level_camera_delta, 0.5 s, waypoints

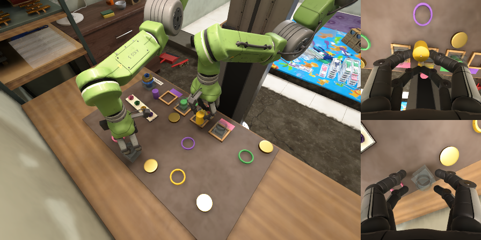R -187 500 275, 1 100 1, 32 1 -95, 53, tips 19 -35 147, 18 35 147, -18 35 147, -18 -35 147. L 69 469 373, 0 100 -1, -80 0 60, 25, tips 18 20 147, 18 -21 146, -18 -5 146, -18 6 146. Base. Camera 606, -3 81 58, 100 3 0

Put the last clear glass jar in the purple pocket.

R480505487499500501501t500500500i500501500m500501500r500499500 L513505562501500500485t500489496i498517494m500514493r500486493 B500500500
